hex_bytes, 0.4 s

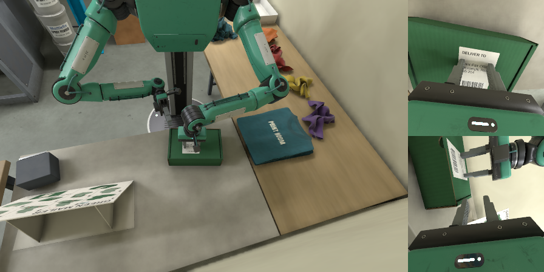R -101 744 518, 37 8 -92, 3 -100 -8, 30. L 3 774 413, -1 100 0, -100 -1 -2, 46. Base. Camera 863, 7 85 51, 100 -8 0

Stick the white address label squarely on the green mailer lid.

5E483F72981A7FF806B9E73581479F800800800951800800800
